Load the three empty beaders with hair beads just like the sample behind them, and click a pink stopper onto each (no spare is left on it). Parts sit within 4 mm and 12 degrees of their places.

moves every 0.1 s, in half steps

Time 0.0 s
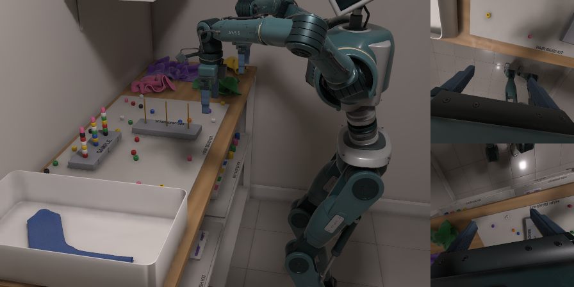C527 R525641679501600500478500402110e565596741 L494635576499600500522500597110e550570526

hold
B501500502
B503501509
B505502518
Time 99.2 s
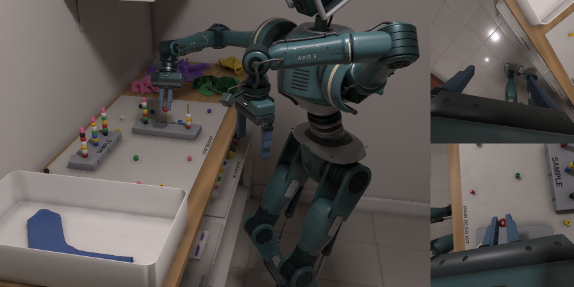C527 R456667644495587450400500510015e503623732 L520635509499600500459500591110e594570503

R574470568
R567482561500498500500
R559490551
R542496533
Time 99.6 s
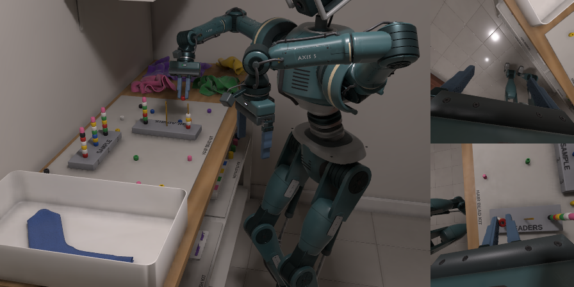C527 R469663656495587450400499509015e521609742 L520635510499600500459500591110e594570503

R527500518
R513504507
hold
R500500500
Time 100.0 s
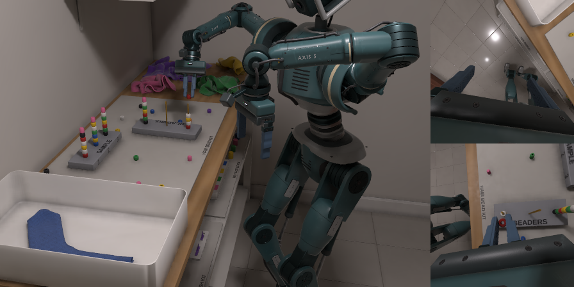C527 R474663659495587450400500509015e525605744 L520635509499600500459500591110e594569503

hold
R499500496
R496502479
R493506462
R496510471
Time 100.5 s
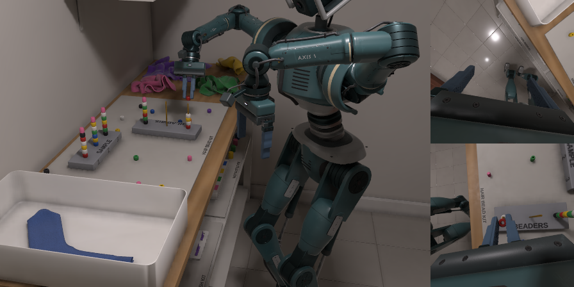C527 R474663656495587450400500509015e521609742 L520635510499600500459500591110e594569503

R498514489
R500518498
R500524500
R500534500
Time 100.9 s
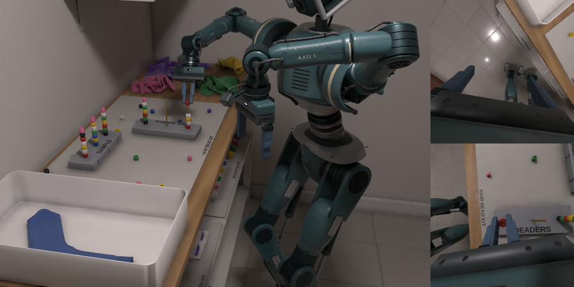C527 R473667654495587450400500509015e519610742 L520635510499600500459500591110e594569503

R500540500
R500534500
R500524502500500500517
R500512500
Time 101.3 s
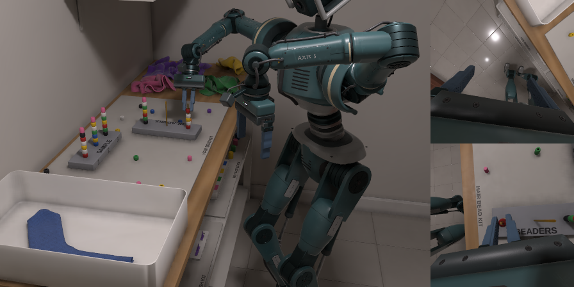C527 R474674654495587450400500509016e518611741 L520635509499600500459500591110e594569503

R500504500
hold
hold
hold
R497490524500506500500
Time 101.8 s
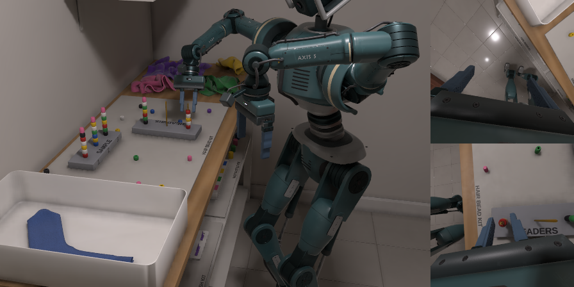C527 R473675654495587450400500509032e518611741 L520635509499600500459500591110e594569503

R492482549500510500500
R477482573500516500500
R460488588500522500500e548468514
R445498593500526500500
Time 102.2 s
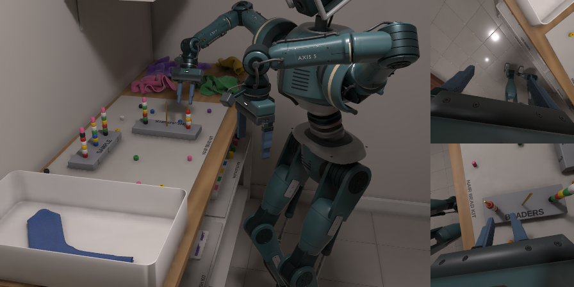C527 R469672668490587451402500521032e528603744 L520635509499600500459500591110e594570503

R435508589500526500500
R430516584500526500500
R427520579500526500500
R425524577500526500500
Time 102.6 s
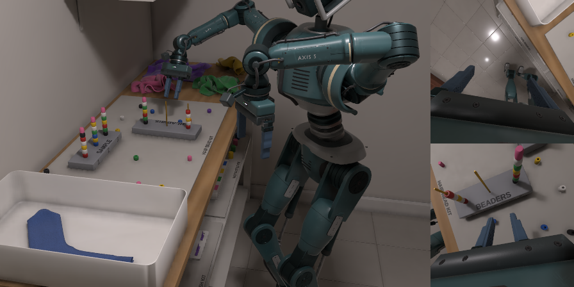C527 R453675687480586454408500540032e528603744 L520635509499600500459500591110e595570503

R424528574500526500500
R424532572500526500500
R422534572500528500500
R421534570502528502500
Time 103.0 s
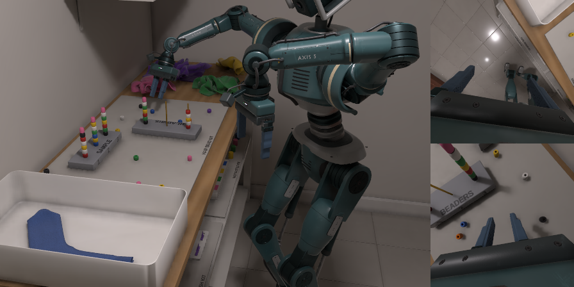C527 R437681703472586458418501558032e521609743 L520635509499600500459500591110e595570503

R423534568502526502500
R433534560500522500500
R443532548500520500500
R461524531502514500500
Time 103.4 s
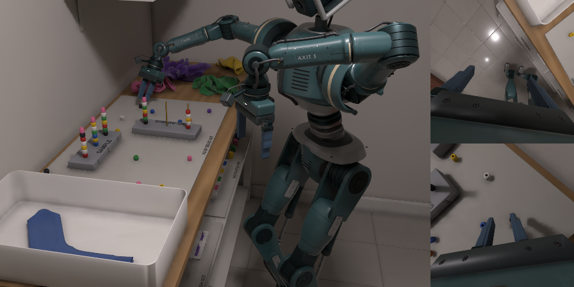C527 R422689717465586464429501571032e513618738 L520635510499600500459500591110e595570503

R476518518502510500500
R488510508
hold
hold
hold
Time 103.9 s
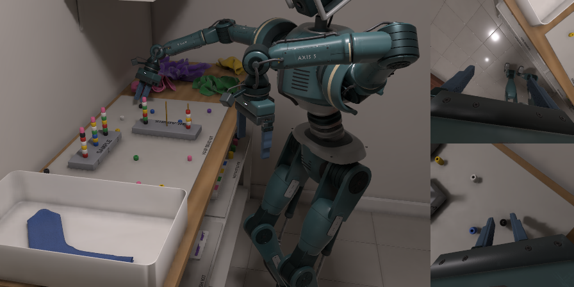C527 R419691719463587466433500574032e510620737 L520635509499600500459500591110e595570503

hold
hold
R500520500
R500538498
R500534498
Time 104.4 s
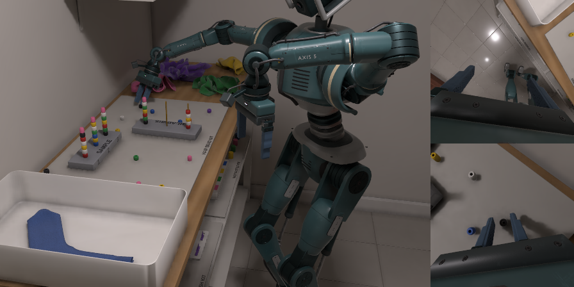C527 R419696719464587466432500574032e510622736 L520635509499600500459500591110e595570503

R500516500500500502474
hold
hold
hold
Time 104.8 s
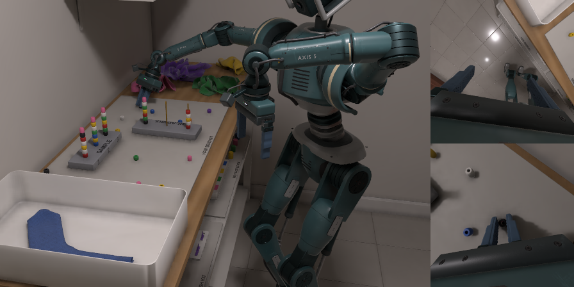C527 R419698719463586466432500574017e509622736 L520635509499600500459500591110e594570503

hold
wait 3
R500498500
hold
hold
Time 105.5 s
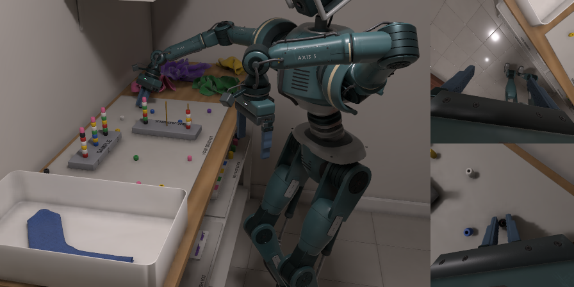C527 R419697719463586466432500574017e509622736 L520635509499600500459500591110e594570503

hold
R510480490500496500500
R523460476500492500500
R543448458500486500500
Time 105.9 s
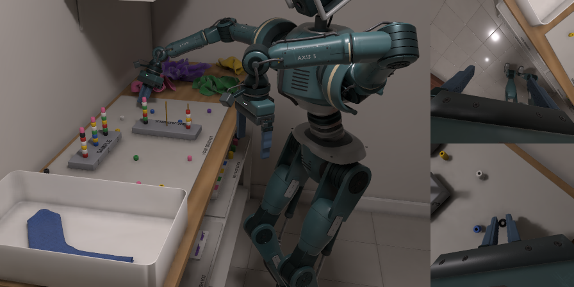C527 R422692715464586465430500571017e512619738 L520635509499600500459500591110e594570503

R559448439500480498500
R567452430500478498500
R572456429500476500500
R572458427500476500500
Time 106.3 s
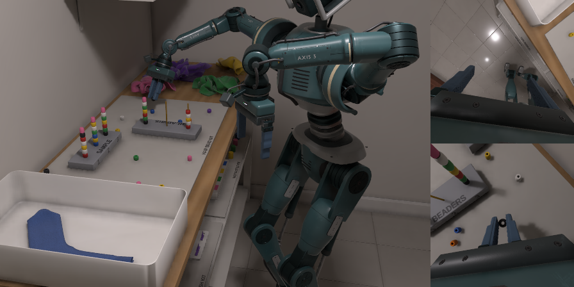C527 R437681700470587460419499558017e521609742 L520635509499600500459500591110e594570503

R572460425498476498500e531474510
R572464427498478498500e531486510
R572464427500478500500e527484508
R572464425500476500500
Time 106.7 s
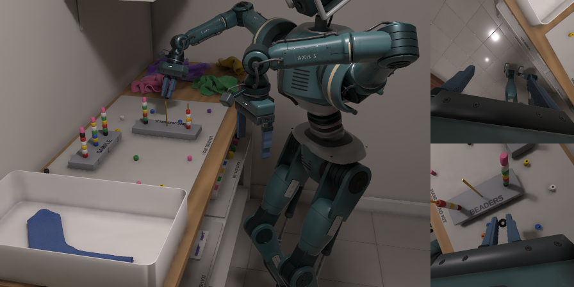C527 R453673684478587455410499544017e527604744 L520635510499600500459500591110e594569503

R572464425500476498500
R572466425498476498500
R570468426498478500500
R561472433500480500500
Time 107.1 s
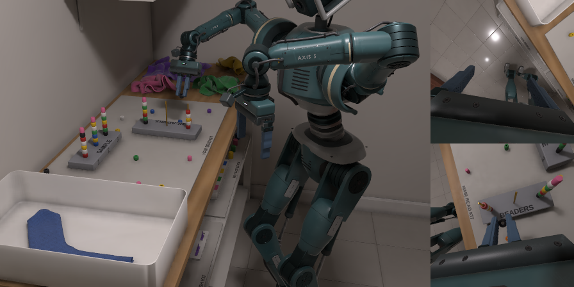C527 R468665668486587452404500528017e530602745 L520635509499600500459500591110e594570503

R548476444500484500500
R533484458498488500500
R520492471498492500500
hold
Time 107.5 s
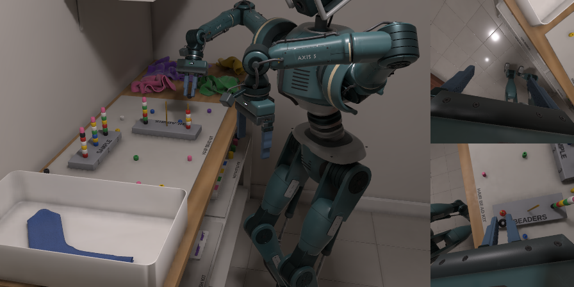C527 R474662660490586451402500520017e528603744 L520635509499600500459500591110e594570503

R501500496
R500500500
hold
R498500498
R495502476
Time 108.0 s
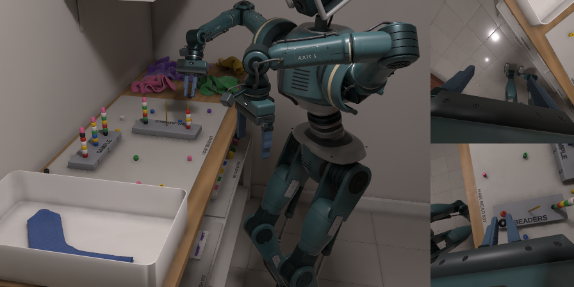C527 R474662659490586451402500520017e527604744 L520635510499600500459500591110e594570503

R490506459
R492510470
R498514489
R500518500
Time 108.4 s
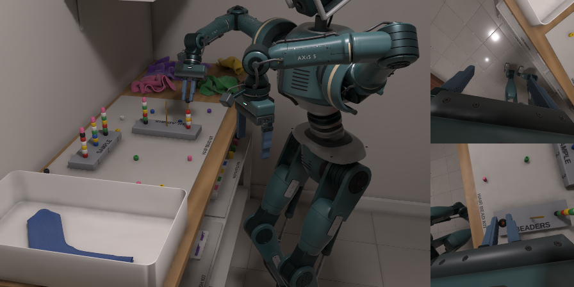C527 R473664653490586451402500520017e521608742 L520635509499600500459500591110e594570503

R500522500
R500524500
R500522500
R500518500
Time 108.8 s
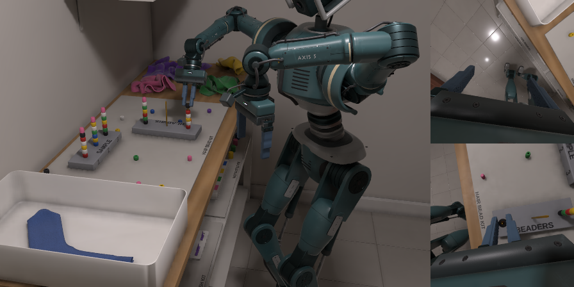C527 R473670653490586451402500520017e520609742 L520635509499600500459500591110e594570503

R500512500500500500516
hold
hold
R500500500
